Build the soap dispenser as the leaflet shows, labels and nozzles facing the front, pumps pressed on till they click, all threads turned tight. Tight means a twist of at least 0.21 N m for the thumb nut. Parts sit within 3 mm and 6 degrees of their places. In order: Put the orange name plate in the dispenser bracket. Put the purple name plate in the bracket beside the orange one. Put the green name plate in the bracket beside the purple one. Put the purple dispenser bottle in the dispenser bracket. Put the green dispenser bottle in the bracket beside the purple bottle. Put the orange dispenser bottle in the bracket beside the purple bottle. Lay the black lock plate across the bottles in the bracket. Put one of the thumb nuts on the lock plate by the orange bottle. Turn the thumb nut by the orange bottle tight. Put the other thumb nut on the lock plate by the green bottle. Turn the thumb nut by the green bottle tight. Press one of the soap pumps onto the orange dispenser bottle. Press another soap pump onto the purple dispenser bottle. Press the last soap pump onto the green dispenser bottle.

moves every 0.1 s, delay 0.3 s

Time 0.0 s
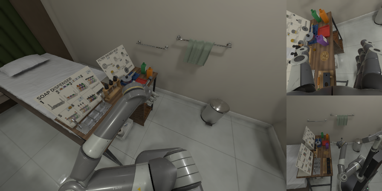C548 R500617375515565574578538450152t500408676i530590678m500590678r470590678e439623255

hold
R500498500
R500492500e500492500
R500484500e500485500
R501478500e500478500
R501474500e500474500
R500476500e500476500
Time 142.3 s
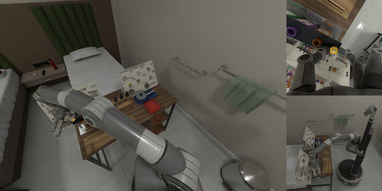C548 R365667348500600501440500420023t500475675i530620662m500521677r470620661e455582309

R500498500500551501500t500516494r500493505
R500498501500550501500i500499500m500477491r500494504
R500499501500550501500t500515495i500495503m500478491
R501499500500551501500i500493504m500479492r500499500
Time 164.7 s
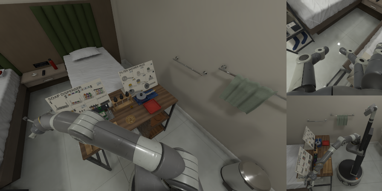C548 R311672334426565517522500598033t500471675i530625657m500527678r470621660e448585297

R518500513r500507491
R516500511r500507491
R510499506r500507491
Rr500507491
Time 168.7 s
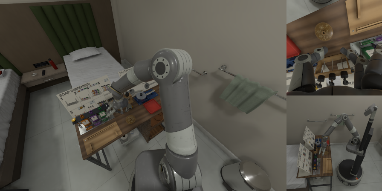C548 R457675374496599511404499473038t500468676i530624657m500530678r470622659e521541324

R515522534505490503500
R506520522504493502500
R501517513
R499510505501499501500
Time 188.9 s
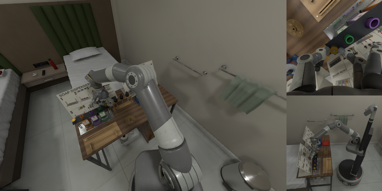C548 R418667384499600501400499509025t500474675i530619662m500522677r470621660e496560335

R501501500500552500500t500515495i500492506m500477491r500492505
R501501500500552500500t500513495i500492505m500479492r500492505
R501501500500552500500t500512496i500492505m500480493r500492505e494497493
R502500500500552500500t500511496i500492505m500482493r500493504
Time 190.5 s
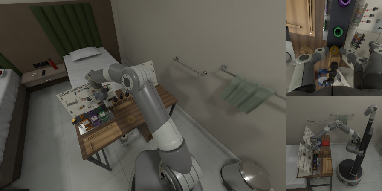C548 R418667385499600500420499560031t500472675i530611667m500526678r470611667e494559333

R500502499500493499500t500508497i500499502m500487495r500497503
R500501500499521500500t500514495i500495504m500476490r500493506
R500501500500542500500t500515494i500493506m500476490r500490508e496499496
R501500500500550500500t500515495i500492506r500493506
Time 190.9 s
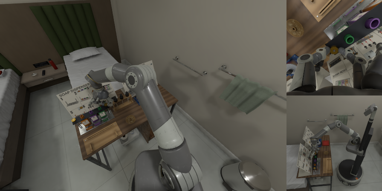C548 R418667385499600501400499508025t500475675i530624657m500523678r470625656e496560335

R501500500500552500500t500514495i500492506m500478491r500495504
R501500500500552500500i500492506r500497502
R501500500500551501500i500492505m500478492
R502500500500551501500t500513496i500492505r500498501
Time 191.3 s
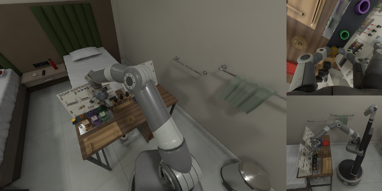C548 R418667385500600501417499556021t500477675i530618662m500521677r470612668e494560333

R502500500499548500500i500492505
R501500500499529500500t500512496i500492505m500479492
R502500500500510500500i500492505m500480492r500503498
Rt500511496i500493504m500482493
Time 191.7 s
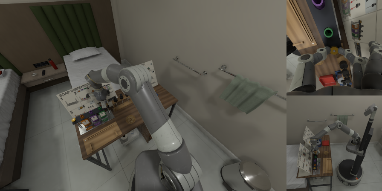C548 R418667385499600501482499598021t500477675i530608669m500521677r470606671e490558329

Rt500510497m500483494
Rt500507498i500499500m500487496r500503498
R502499500t500503499i500501499m500495499r500501500
R502498500500497500500t500499500i500503499m500501500r500499500
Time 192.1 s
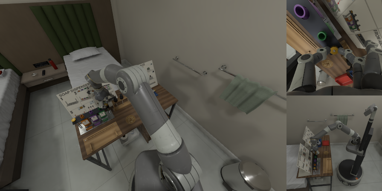C548 R418667385499600501509499600021t500477675i530599675m500521677r470604673e488558328

R501498500500478500500t500498500m500502500
R501498500500458500500t500497500m500503500r500499501
R500499500500450500500t500497500r500501500
R500500500500448499500i500503498m500502500r500503498
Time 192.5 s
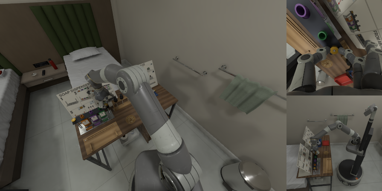C548 R418667385499600501503499600024t500475675i530600674m500523678r470603673e489557328

R500500500500448499500t500498500i500509494r500508495
R500500500500449500500t500503500i500524483m500496500r500520484
R500500500500449500500t500502500i500521485m500495499r500520484
R500501499501452500500t500509498i500509493m500486496r500513490
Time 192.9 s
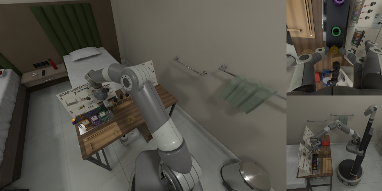C548 R418667385500600500426500567031t500472675i530603673m500526678r470604673e493559332

R500502500500470500500t500501500i500505495m500498499r500509492
R501502500500493500500t500507498i500500499m500489496r500504496
R501501500500521500500t500512496i500493505m500480492r500499501e499500499
R500501500500542500500t500515494i500492506m500476490r500494504
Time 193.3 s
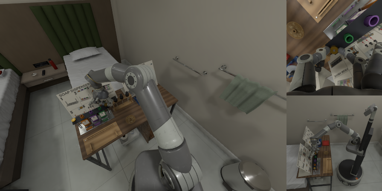C548 R418667385499600501401499510023t500475675i530621661m500521677r470619662e495560335

R501501500499550500500i500492506m500476491r500494505
R501500500500552500500t500514495i500492505r500493505
R501500501500552500500i500492505m500477491r500492505
R501500500500551501500i500492505r500493504
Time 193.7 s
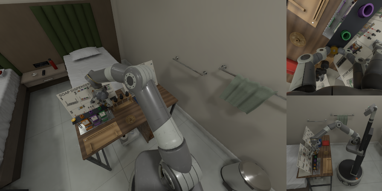C548 R418667385499600501412499548021t500477675i530615664m500521677r470615665e494560334

R501500500500551501500t500513496i500493504m500478492r500494504
R502500500499548500500t500509497i500496502m500483494r500496502
R501499500499530500500t500503499i500501499m500494498r500501500
R501499500500507500500t500499500i500504497m500501500r500503498
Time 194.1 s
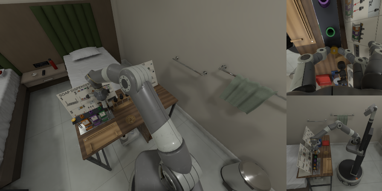C548 R418667385499600501473499596021t500476675i530607669m500521677r470607670e491558330

R501498500501480500500t500498500m500502500
R501498500500458500500t500497500i500503499m500503500
R500498500500449500500
R500500500500448500500e510504512
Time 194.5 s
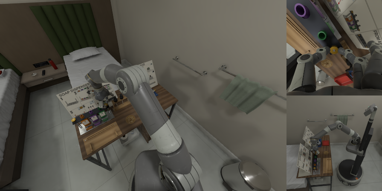C548 R418667385499600501503499600024t500475675i530607669m500522677r470607671e488557327

R499500499500448499500i500501500m500501500r500501499
R500500500501449499500t500503501i500516489m500498501r500517487
R499500500501449500500m500497501
R500501499500452500500t500500501m500501501
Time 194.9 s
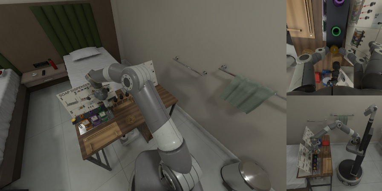C548 R418667385499600500433499574029t500472675i530609668m500524677r470608670e492559331

R500502499500470500500t500504498i500502498m500493497r500502498
R500502500500493500500t500511496i500497502m500482493r500496503
R500501500500521500500t500517494i500493506m500474490r500493506
R501500500499542500500i500492506r500492506
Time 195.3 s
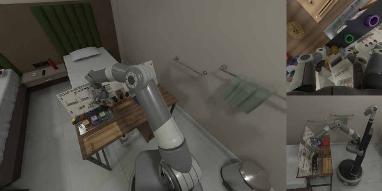C548 R418667385499600501401499511027t500474676i530623659m500524678r470624658e495560335

R501500501499551500500i500494505m500478492r500492506
R501500501500552500500t500513495i500495504m500479492r500492506e494497493
R501500501500551500500t500512496i500493504m500481493r500492505
R501500501500551500500t500511497i500496503m500483494r500492505
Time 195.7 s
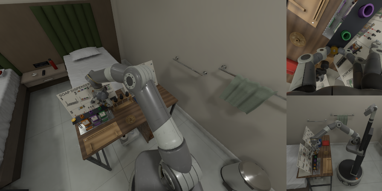C548 R418667385499600500412499548021t500477675i530614666m500521677r470616664e494560334

R501499500500552500500t500510497m500484495r500492505
R502499500500548501500t500507498m500488497
R502499500500530501500t500503499i500501499m500496499r500501500
R501498500500507500500t500499500m500501500r500505497
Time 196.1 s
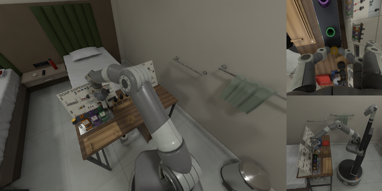C548 R418667385500600500473499596021t500476675i530605672m500521677r470607670e491559330

R501498500500479499500t500498499m500502499
R501498500500458499500t500497499m500503499
R500499500500449500500r500501499
R499500500500448500500t500498500m500502500
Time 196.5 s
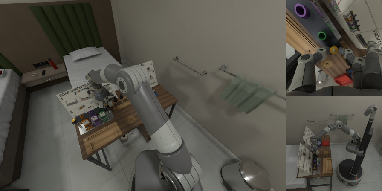C548 R418667385499600501503499600024t500475676i530606671m500522678r470607670e489557328

R499500499500449500500i500502499m500502500r500502499
R500500499500449500500t500502501i500518486m500498501r500516488
R501500500500449500500t500503501e510505511
R500501500500452499500m500497501
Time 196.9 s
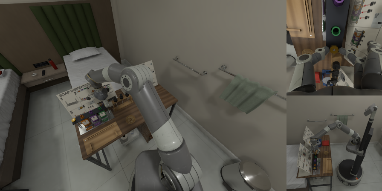C548 R418667385499600501433499574029t500472675i530607671m500525677r470609669e492559331

R500502500501470499500t500501499m500498499
R500502499500493500500t500507497i500497502m500487495r500499501
R500500500500520500500t500517494i500493506m500475490r500494505
R500500500500542500500t500518494i500492506m500474490r500491508
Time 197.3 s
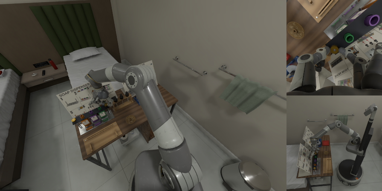C548 R418667385500600500401500511026t500474676i530624658m500524678r470624658e495561335

R500499500500551501500i500492506m500474489r500491507
R501499500500552501500t500515495i500492506m500476491r500492506
R501500500500552500500t500514495i500492505m500479492r500492506
R501499501500552500500t500512496i500492505m500480493r500492505
